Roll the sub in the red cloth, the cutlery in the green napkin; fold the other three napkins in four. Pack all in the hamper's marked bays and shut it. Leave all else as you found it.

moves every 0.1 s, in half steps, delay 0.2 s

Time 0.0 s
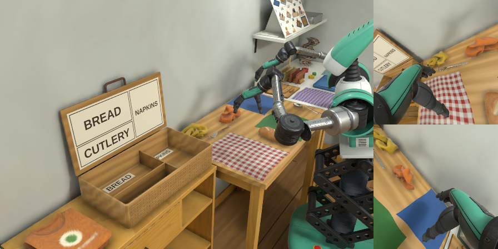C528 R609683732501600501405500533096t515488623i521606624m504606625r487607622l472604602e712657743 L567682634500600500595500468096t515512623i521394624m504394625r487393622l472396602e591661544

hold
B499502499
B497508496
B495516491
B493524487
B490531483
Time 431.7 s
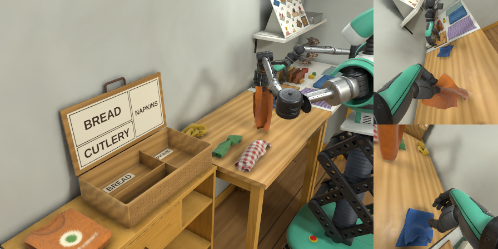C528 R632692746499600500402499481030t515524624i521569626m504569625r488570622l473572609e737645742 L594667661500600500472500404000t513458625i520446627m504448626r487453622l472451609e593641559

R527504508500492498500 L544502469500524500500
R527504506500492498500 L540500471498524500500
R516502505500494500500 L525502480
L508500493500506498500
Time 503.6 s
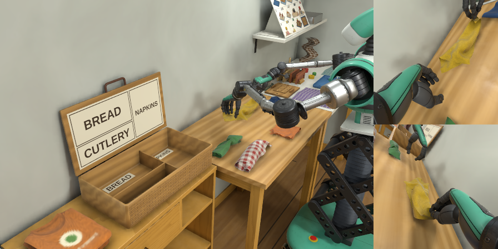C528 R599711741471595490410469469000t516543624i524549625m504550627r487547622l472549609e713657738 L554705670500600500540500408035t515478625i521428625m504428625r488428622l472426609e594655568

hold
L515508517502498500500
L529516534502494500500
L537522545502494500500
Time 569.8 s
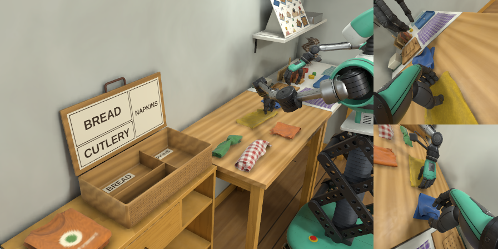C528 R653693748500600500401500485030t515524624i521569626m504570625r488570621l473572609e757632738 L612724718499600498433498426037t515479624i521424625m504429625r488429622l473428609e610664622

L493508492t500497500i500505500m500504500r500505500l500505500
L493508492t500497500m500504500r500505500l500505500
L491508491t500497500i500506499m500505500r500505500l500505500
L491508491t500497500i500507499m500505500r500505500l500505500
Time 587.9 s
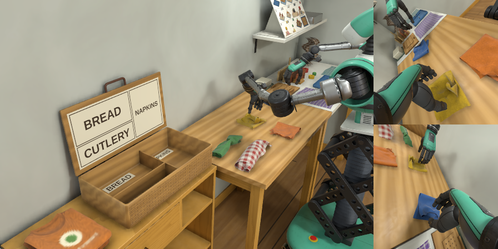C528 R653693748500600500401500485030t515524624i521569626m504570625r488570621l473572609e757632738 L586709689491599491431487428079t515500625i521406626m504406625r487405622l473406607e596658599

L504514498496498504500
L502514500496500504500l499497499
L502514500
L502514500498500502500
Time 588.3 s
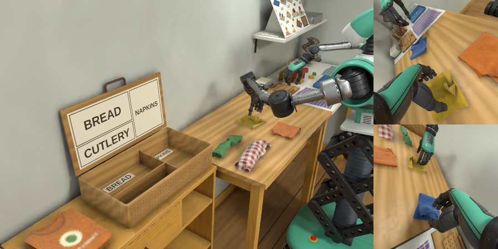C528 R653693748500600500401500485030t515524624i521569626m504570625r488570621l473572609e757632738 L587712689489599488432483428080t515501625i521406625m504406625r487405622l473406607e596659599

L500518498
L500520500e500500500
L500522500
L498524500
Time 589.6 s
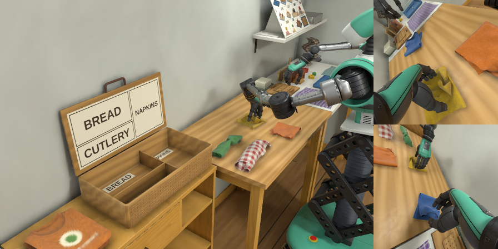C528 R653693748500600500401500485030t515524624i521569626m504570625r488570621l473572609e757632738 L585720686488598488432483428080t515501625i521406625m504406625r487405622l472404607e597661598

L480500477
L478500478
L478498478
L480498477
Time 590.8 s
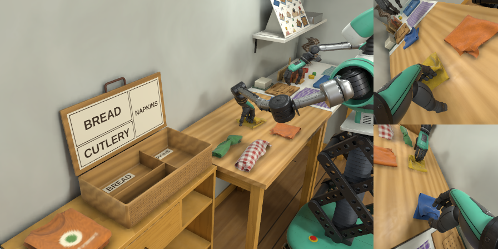C528 R653693748500600500401500485030t515524624i521569626m504570625r488570621l473572609e757632738 L572720672488598488432483428080t515501625i521406625m504406625r487405622l472404607e595660589

L480494477
L480488477
L483478481
L487472487e491482489
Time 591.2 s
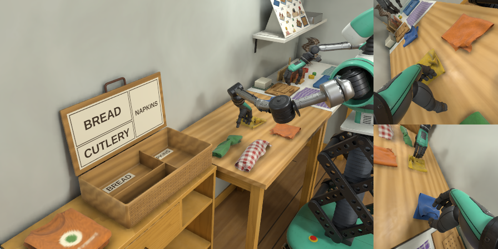C528 R653693748500600500401500485030t515524624i521569626m504570625r488570621l473572609e757632738 L567718667488598488432483428080t515501625i521406625m504406625r487405622l472404607e594659586

L493466492504500496500
L498460496507500491500
L498452498511500489500
L498450498511500491500
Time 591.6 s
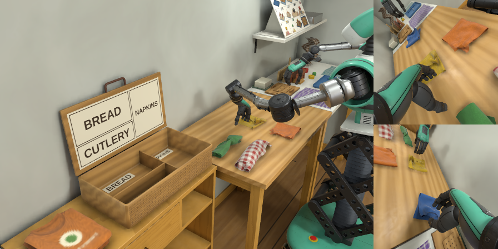C528 R653693748500600500401500485030t515524624i521569626m504570625r488570621l473572609e757632738 L566711665492599491432488428080t515501625i521406625m504406625r487405622l472404607e593657583

L500468498
L500488500502500498500
L500498500
hold
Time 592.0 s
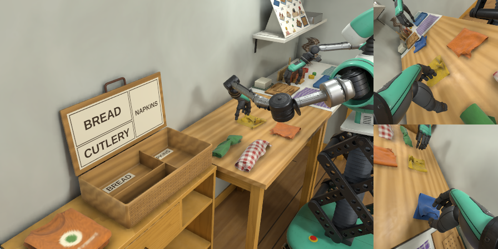C528 R653693748500600500401500485030t515524624i521569626m504570625r488570621l473572609e757632738 L566705665495600495431493427080t515501625i521406625m504406625r487405622l472404607e592655582

L502500502t500499500i500502500m500503500r500503500l500502501
L515500511t500493500i500508500m500509500r500508500l500507503
L530500520500500498500t500490500i500512500m500512500r500512500l500511502
L536502525502500498500t500490500i500511500m500512500r500512500l500511501
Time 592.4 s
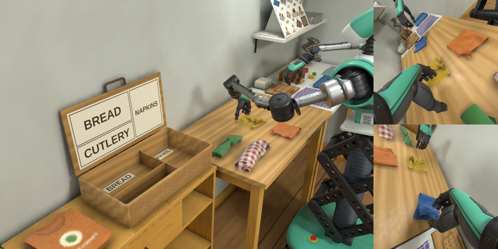C528 R653693748500600500401500485030t515524624i521569626m504570625r488570621l473572609e757632738 L567705666495600495431493427074t515498625i521409626m504410625r487409622l472407608e592656582

L536502527t500491500i500511500m500512500r500512500l500511500
L534502528502500498500t500491500i500510500m500506500r500506500l500505500
L532504526502500498500t500491500i500505500m500505500r500505500l500505500
L530504526502500498500t500499500m500502500r500504500l500504500
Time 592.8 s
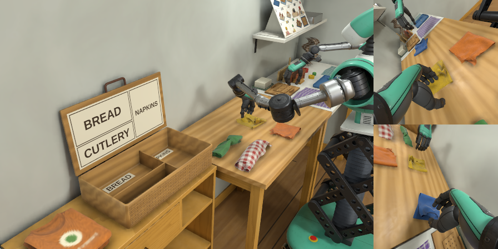C528 R653693748500600500401500485030t515524624i521569626m504570625r488570621l473572609e757632738 L574705672496600496431495427046t515486625i521424626m504424625r487424622l472421609e593657584

L530504526502500498500t500491498i500507499m500506499
L530506528502500498500t500497500i500502500m500502500
L530508528504500498500t500492499i500504500m500502500e503502512
L530512528t500501500i500498500m500499500
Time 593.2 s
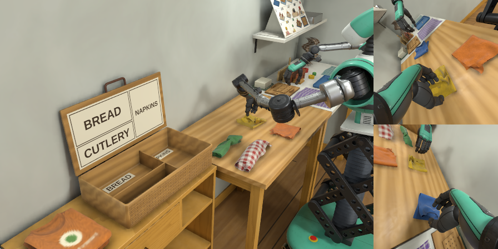C528 R653693748500600500401500485030t515524624i521569626m504570625r488570621l473572609e757632738 L580707677498600497431497427033t515478624i521430625m504429625r487427622l472425609e594659587

L526512526504500498500m500499500
L522518520
L515518515502500498500
L509520507
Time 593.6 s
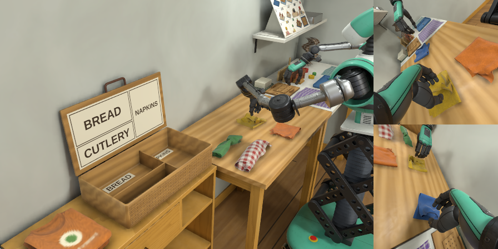C528 R653693748500600500401500485030t515524624i521569626m504570625r488570621l473572609e757632738 L586710683499600499431499427035t515479624i521428625m504428625r487427622l472425609e595660589

L502520502
L500522500
L500524500
L500526500
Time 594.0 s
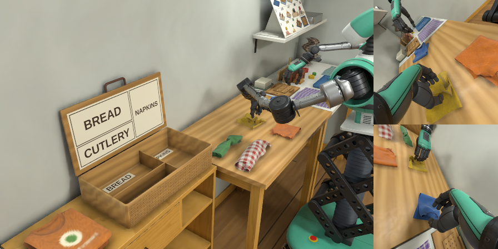C528 R653693748500600500401500485030t515524624i521569626m504570625r488570621l473572609e757632738 L587715684500600500431500427036t515479624i521428625m504428625r487427622l472425609e596662591

L500526500
L500516500
hold
hold
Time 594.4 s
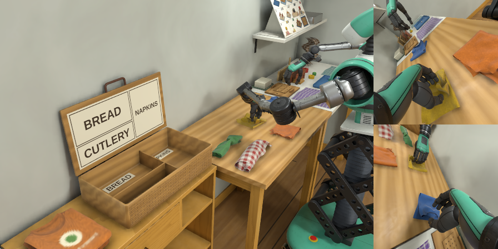C528 R653693748500600500401500485030t515524624i521569626m504570625r488570621l473572609e757632738 L587719684500600500431500427036t515479624i521428625m504428625r487427622l472425609e597664591

L498500496t500498500i500502500m500502500r500503500l500503500
Lt500496500i500504500m500504500r500505500l500505500
L498500494i500504500m500504500r500505500l500505500
L498500494t500497500i500504500m500504500r500505500l500505500
L498500494t500497500i500504500m500504500r500505500l500505500
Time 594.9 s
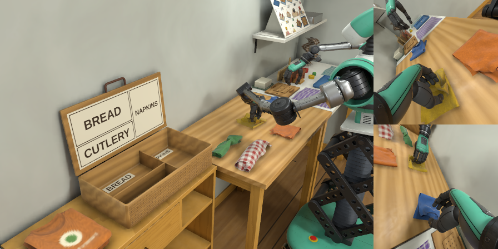C528 R653693748500600500401500485030t515524624i521569626m504570625r488570621l473572609e757632738 L586719683500600500431500427029t515475624i521431625m504431625r487432622l472430609e597664591

L498500496t500497500i500504500m500504500r500505500l500505500
L498500496t500497500i500504500m500504500r500505500l500505500
L498500494t500497500i500504500m500504500r500506500l500505500
Lt500497500i500504500m500504500r500506500l500505500
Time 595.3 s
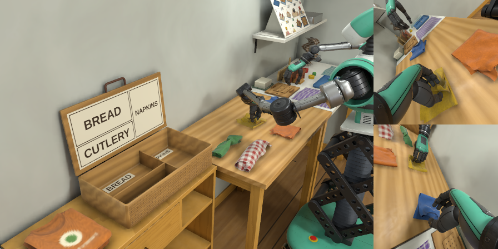C528 R653693748500600500401500485030t515524624i521569626m504570625r488570621l473572609e757632738 L586719682500600500431500427022t515473624i521436625m504436625r487438622l472435609e597664590

L500498496t500496500i500504500m500504500r500506500l500505500
L498500494t500496500i500505500m500504500r500506500l500506500
L498500494t499496500i500505500m500505500r500506500l501506500
Lt499496500i500505500m500505500r500506500l501506500
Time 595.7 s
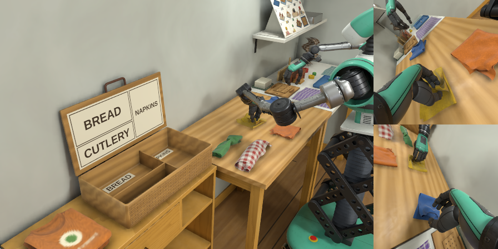C528 R653693748500600500401500485030t515524624i521569626m504570625r488570621l473572609e757632738 L586719682500600500431500427013t516469624i521441625m504441625r487445622l472442609e597664589

Lt500496500i500505500m500505500r500505500l500506500
Lt500496500i500505500m500505500
Lt500495500i500506499m500505500
Lt500495500i500506499m500505500
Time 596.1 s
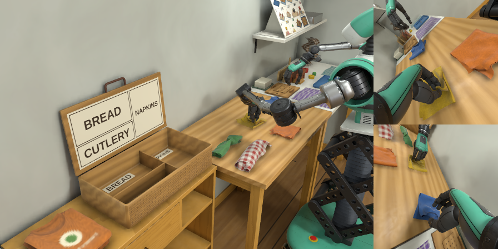C528 R653693748500600500401500485030t515524624i521569626m504570625r488570621l473572609e757632738 L585719681500600500431500427002t515464624i521447626m504447625r487452622l472450610e597664589

Lt500495500m500504500
Lt500493500
Lt501493498
Lt502486495i499508497m500503498
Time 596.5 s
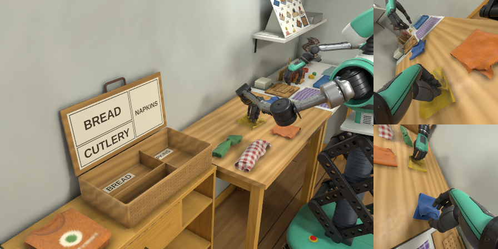C528 R653693748500600500401500485030t515524624i521569626m504570625r488570621l473572609e757632738 L585719681500600500431500427000t514463626i521450626m504453625r487453622l472451609e597664589

Lt503479492i498512495m501505497
Lt503478492i498512495
hold
L498498498502500500500m500504498
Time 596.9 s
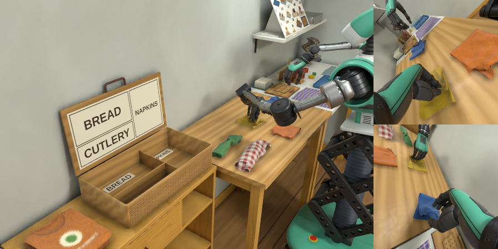C528 R653693748500600500401500485030t515524624i521569626m504570625r488570621l473572609e757632738 L585719681500600500431500427000t513462625i520451625m504454625r487453622l472451609e597664589

L496496494504500498500
L493494488506498494500
L493496486508500493500
L493496488508500493500
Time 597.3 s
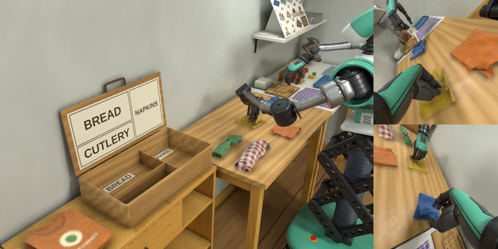C528 R653693748500600500401500485030t515524624i521569626m504570625r488570621l473572609e757632738 L585719680501600502431502427000t512462625i520451625m504454625r487453622l472451609e597664587

L493496488508500493500
L493498486508500493500
L493500486507498491500
L493504486507498491500
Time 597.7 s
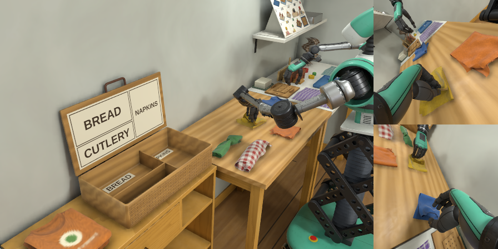C528 R653693748500600500401500485030t515524624i521569626m504570625r488570621l473572609e757632738 L583718678506599508432510428000t512462625i520451625m504454625r487453622l472451609e597665584

L493506484509496491500
L493506484509496491500
L495508486509496491500
L497510488509498491500
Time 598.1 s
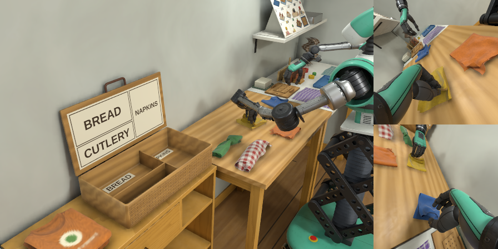C528 R653693748500600500401500485030t515524624i521569626m504570625r488570621l473572609e757632738 L582719675512598513434518427000t512462625i520451625m504454625r487453622l472451609e598667581

hold
L500502496
hold
hold
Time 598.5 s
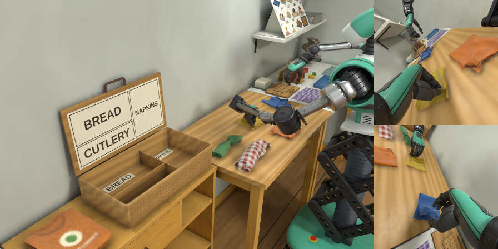C528 R653693748500600500401500485030t515524624i521569626m504570625r488570621l473572609e757632738 L582721673516597518436524427000t512462625i520451625m504454625r487453622l472451609e599669579

hold
hold
hold
hold
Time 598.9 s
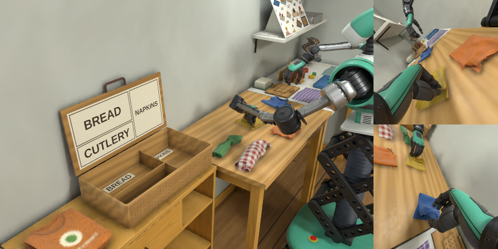C528 R653693748500600500401500485030t515524624i521569626m504570625r488570621l473572609e757632738 L582721673516597518436524427000t512462625i520451625m504454625r487453622l472451609e599669579

L500500498504488498500
L500500498508478497500
L502502496510474495500e509504455
L502500496510474495500
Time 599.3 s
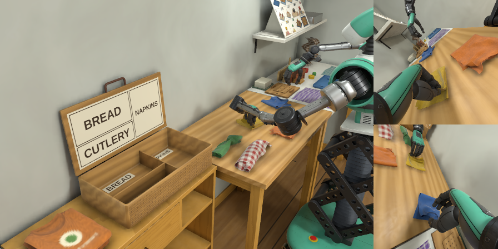C528 R653693748500600500401500485030t515524624i521569626m504570625r488570621l473572609e757632738 L582721673515596523444528422000t512462625i520451625m504454625r487453622l472451609e600670576

L502502496508474495500
L502502498508474495500
L502500498510474495500
L502502496510474497500
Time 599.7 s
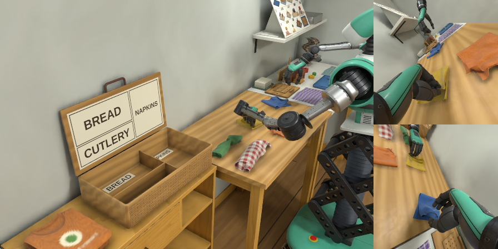C528 R653693748500600500401500485030t515524624i521569626m504570625r488570621l473572609e757632738 L582721673514594530458533415000t512462625i520451625m504454625r487453622l472451609e602671567

L502502496510474497500
L502502496510474495500
L502502498510474495500
L502502498508474495500
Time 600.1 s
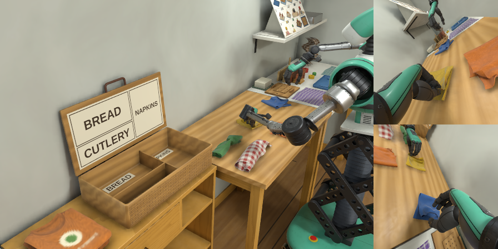C528 R653693748500600500401500485030t515524624i521569626m504570625r488570621l473572609e757632738 L582721673509591540478541411000t512462625i520451625m504454625r487453622l472451609e605672560

L502500498506484498500
hold
hold
hold
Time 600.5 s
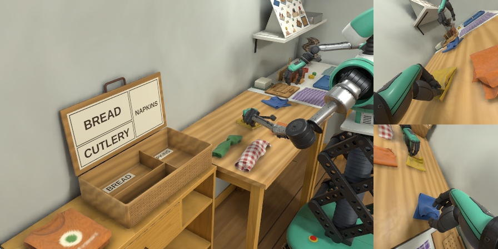C528 R653693748500600500401500485030t515524624i521569626m504570625r488570621l473572609e757632738 L582721672506590544487544411000t512462625i520451625m504454625r487453622l472451609e607672556

hold
L502498500498502500500
L502498500494502500500t504486495i501505498m500498500r500495500l499496500
L500498498494502500500t503500498i501492501m500489501r500490500l499489501
L500498496494504502500t502510499i501485501m500485501r500479502l500482501
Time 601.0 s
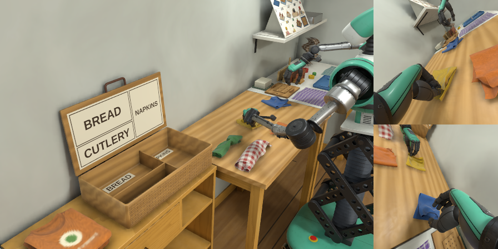C528 R653693748500600500401500485030t515524624i521569626m504570625r488570621l473572609e757632738 L582721672507591541486542410000t513462625i521451625m504453625r487450622l472449609e607672556

L498498496494504502500t502511500i500482500m500484501r500485500l501486500
L498498496494504500500t501510500i500490498m500489500l501493499
L498498496494504500500t500504500i500494499l501497499
L498498496494504500500t500501500i500498500
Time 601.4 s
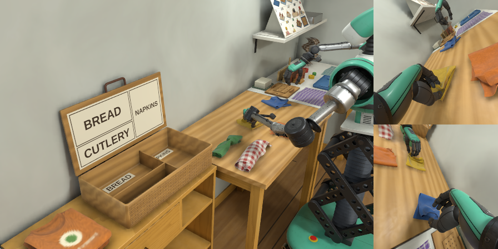C528 R653693748500600500401500485030t515524624i521569626m504570625r488570621l473572609e757632738 L582721672507592538484539409021t515472624i521435625m504436626r487434622l472433610e605670557

L496498494494504500500i500499500
L494500494494504500500
L491500493490506503500
L489500491486508505500
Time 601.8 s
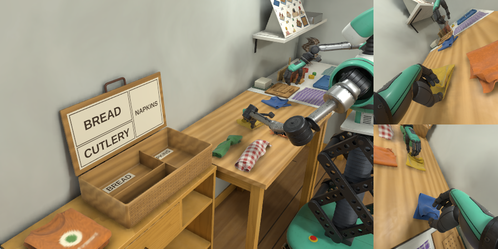C528 R653693748500600500401500485030t515524624i521569626m504570625r488570621l473572609e757632738 L581721670507594534481535408024t515473624i521434625m504434625r487433622l473431609e604669558

L487500489484510505500
L485500487484510503500
L483500487484510503500
L485500489486510505500
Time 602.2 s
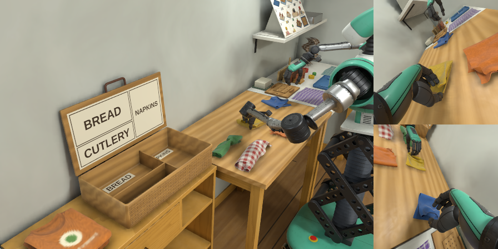C528 R653693748500600500401500485030t515524624i521569626m504570625r488570621l473572609e757632738 L578721668506597523474524407025t515473624i521433625m504434625r487433622l473431609e602667560

L487496493486512505500
L487490493488514505500
L490482495488516505500
L492476497488516505500
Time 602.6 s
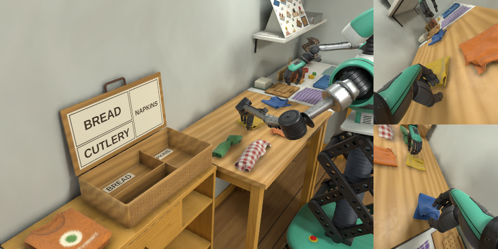C528 R653693748500600500401500485030t515524624i521569626m504570625r488570621l473572609e757632738 L575720666505599514465514407025t515473624i521433625m504434625r487433622l473431609e599665564

L490468499488516505500
L490462499488516505500
L492458499488516505500
L494458500490514505500e483474517
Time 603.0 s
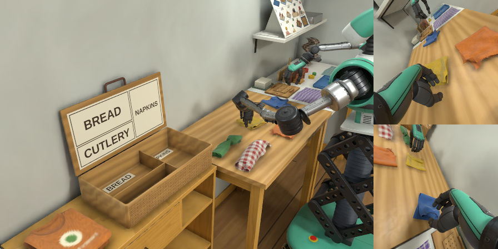C528 R653693748500600500401500485030t515524624i521569626m504570625r488570621l473572609e757632738 L573713665502600504453504412025t515473624i521433625m504434625r487433622l473431609e597662569

L496472500
hold
L500498498498500500500
hold
